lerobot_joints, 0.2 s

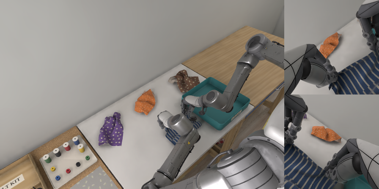R joints 67 46 -115 120 -2 -69 124, 542 -93 857, 15 9 -98, 98 10 16, 0, tips 17 44 135, 25 54 136, 7 54 136, -11 51 131. L joints 25 29 -62 116 -6 -77 71, 542 49 857, 14 -10 -99, -98 10 -15, 0, tips 18 -48 134, 24 -56 136, 6 -54 135, -11 -51 131. Torso joints 796. Base. Camera 46 549 1783, 58 -41 -70, -62 -79 -5
{"right_j1.pos": 67.3, "right_j2.pos": 46.4, "right_j3.pos": -114.6, "right_j4.pos": 120.2, "right_j5.pos": -2.1, "right_j6.pos": -68.6, "right_j7.pos": 124.1, "right_grip.pos": 0, "right_thumb_x.pos": 17.4, "right_thumb_y.pos": 44.0, "right_thumb_z.pos": 134.7, "right_index_x.pos": 25.2, "right_index_y.pos": 53.9, "right_index_z.pos": 135.6, "right_middle_x.pos": 7.4, "right_middle_y.pos": 53.9, "right_middle_z.pos": 136.2, "right_ring_x.pos": -11.0, "right_ring_y.pos": 51.0, "right_ring_z.pos": 131.4, "left_j1.pos": 24.9, "left_j2.pos": 29.4, "left_j3.pos": -62.3, "left_j4.pos": 116.3, "left_j5.pos": -5.9, "left_j6.pos": -77.0, "left_j7.pos": 71.4, "left_grip.pos": 0, "left_thumb_x.pos": 18.1, "left_thumb_y.pos": -47.7, "left_thumb_z.pos": 134.0, "left_index_x.pos": 23.8, "left_index_y.pos": -55.9, "left_index_z.pos": 136.2, "left_middle_x.pos": 6.4, "left_middle_y.pos": -53.8, "left_middle_z.pos": 135.3, "left_ring_x.pos": -11.3, "left_ring_y.pos": -51.3, "left_ring_z.pos": 131.4, "t1.pos": 796.0, "forward.pos": 0.0, "left.pos": 0.0, "turn_left.pos": 0.0}

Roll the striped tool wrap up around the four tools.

{"right_j1.pos": 66.8, "right_j2.pos": 46.5, "right_j3.pos": -115.8, "right_j4.pos": 122.3, "right_j5.pos": -5.7, "right_j6.pos": -72.3, "right_j7.pos": 125.4, "right_grip.pos": 0, "right_thumb_x.pos": 19.4, "right_thumb_y.pos": 67.0, "right_thumb_z.pos": 125.7, "right_index_x.pos": 21.3, "right_index_y.pos": 39.6, "right_index_z.pos": 129.4, "right_middle_x.pos": 6.2, "right_middle_y.pos": 45.7, "right_middle_z.pos": 132.2, "right_ring_x.pos": -11.0, "right_ring_y.pos": 50.9, "right_ring_z.pos": 131.4, "left_j1.pos": 23.7, "left_j2.pos": 30.0, "left_j3.pos": -63.6, "left_j4.pos": 118.5, "left_j5.pos": -9.9, "left_j6.pos": -77.5, "left_j7.pos": 72.5, "left_grip.pos": 0, "left_thumb_x.pos": 20.2, "left_thumb_y.pos": -68.0, "left_thumb_z.pos": 125.7, "left_index_x.pos": 21.7, "left_index_y.pos": -39.5, "left_index_z.pos": 130.1, "left_middle_x.pos": 5.9, "left_middle_y.pos": -47.0, "left_middle_z.pos": 132.1, "left_ring_x.pos": -11.3, "left_ring_y.pos": -51.2, "left_ring_z.pos": 131.4, "t1.pos": 795.2, "forward.pos": 0.0, "left.pos": -0.1, "turn_left.pos": 0.0}
